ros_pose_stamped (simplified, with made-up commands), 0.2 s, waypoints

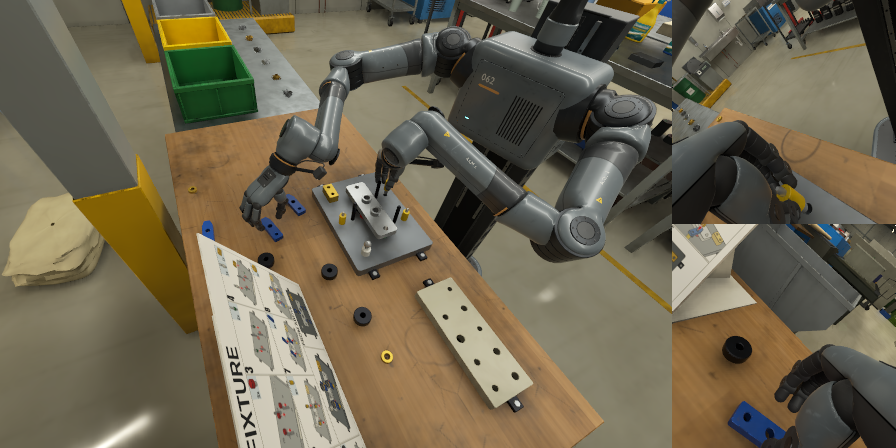R 713 -200 47, 1 0 -100, 100 -1 1, 37, tips 17 20 124, 26 74 125, 6 74 124, -15 74 121. L 386 -102 75, 0 0 -100, 68 73 0, 9, tips 16 -33 123, 25 -60 125, 6 -58 124, -13 -53 121. Base. Camera 929 263 626, -45 -46 -76, -77 63 7
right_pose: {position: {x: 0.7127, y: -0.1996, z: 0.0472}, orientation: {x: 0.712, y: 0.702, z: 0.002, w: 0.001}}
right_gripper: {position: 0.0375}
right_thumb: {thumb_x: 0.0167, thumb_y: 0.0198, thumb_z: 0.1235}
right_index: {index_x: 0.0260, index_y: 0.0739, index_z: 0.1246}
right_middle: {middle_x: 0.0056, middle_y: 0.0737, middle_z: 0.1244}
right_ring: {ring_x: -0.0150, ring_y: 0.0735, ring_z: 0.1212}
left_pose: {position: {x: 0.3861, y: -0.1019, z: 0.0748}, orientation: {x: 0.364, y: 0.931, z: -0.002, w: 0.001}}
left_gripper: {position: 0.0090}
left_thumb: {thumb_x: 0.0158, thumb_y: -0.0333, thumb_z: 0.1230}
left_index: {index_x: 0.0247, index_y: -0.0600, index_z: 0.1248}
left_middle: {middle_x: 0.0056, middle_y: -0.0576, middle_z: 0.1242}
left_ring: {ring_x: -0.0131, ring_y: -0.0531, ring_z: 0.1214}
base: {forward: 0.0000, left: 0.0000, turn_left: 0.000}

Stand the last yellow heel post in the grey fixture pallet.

right_pose: {position: {x: 0.7127, y: -0.1994, z: 0.0473}, orientation: {x: 0.712, y: 0.702, z: 0.002, w: 0.001}}
right_gripper: {position: 0.0376}
right_thumb: {thumb_x: 0.0168, thumb_y: 0.0197, thumb_z: 0.1235}
right_index: {index_x: 0.0261, index_y: 0.0731, index_z: 0.1246}
right_ring: {ring_x: -0.0151, ring_y: 0.0734, ring_z: 0.1212}
left_pose: {position: {x: 0.3857, y: -0.1011, z: 0.0721}, orientation: {x: 0.364, y: 0.931, z: -0.002, w: 0.001}}
left_gripper: {position: 0.0000}
left_thumb: {thumb_x: 0.0180, thumb_y: -0.0471, thumb_z: 0.1189}
left_index: {index_x: 0.0237, index_y: -0.0503, index_z: 0.1216}
left_middle: {middle_x: 0.0056, middle_y: -0.0529, middle_z: 0.1223}
left_ring: {ring_x: -0.0132, ring_y: -0.0531, ring_z: 0.1214}
